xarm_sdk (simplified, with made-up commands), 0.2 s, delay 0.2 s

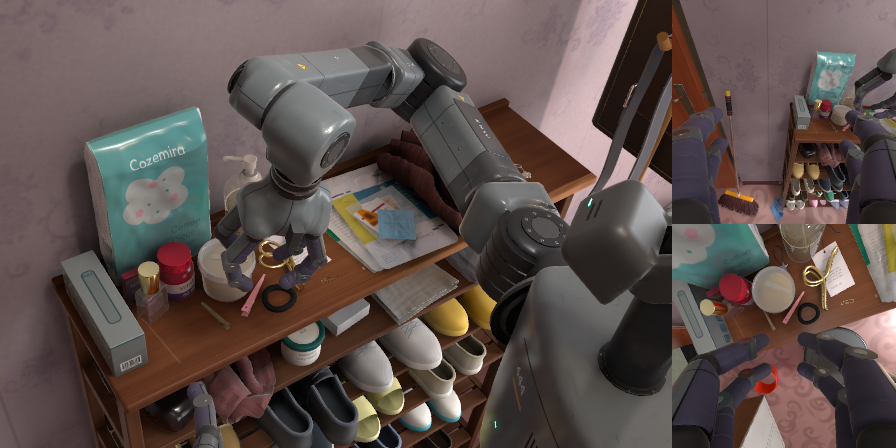R 403 -287 149, 16 -13 -98, -98 -17 -14, 35, tips 22 -27 176, 22 27 176, -22 27 176, -22 -27 176. L 559 14 220, 41 -86 -30, -90 -44 5, 151, tips 22 88 176, 22 -88 176, -22 -88 176, -22 88 176. Camera 458 439 974, -14 -69 -71, -99 11 9
right.set_servo_cartesian([403.5, -286.5, 149.3, -171.9, -8.8, -81.6])
right.set_gripper_position(199)
right.move_thumb(22.1, -27.5, 176.0)
right.move_index(22.1, 27.1, 176.2)
right.move_middle(-22.1, 27.1, 176.2)
right.move_ring(-22.1, -27.3, 176.2)
left.set_servo_cartesian([558.7, 14.3, 220.0, 170.7, -72.5, -54.7])
left.set_gripper_position(850)
left.move_thumb(22.1, 87.6, 175.9)
left.move_index(22.1, -87.7, 175.8)
left.move_middle(-22.1, -87.7, 175.8)
left.move_ring(-22.1, 87.7, 175.8)

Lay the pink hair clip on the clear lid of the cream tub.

right.set_servo_cartesian([412.8, -284.5, 112.3, -177.5, -2.2, -90.6])
right.move_thumb(22.1, -27.6, 176.6)
right.move_index(22.1, 27.5, 176.3)
right.move_middle(-22.1, 27.5, 176.3)
right.move_ring(-22.1, -27.7, 176.3)
left.set_servo_cartesian([558.7, 14.4, 220.1, 170.6, -72.5, -54.7])
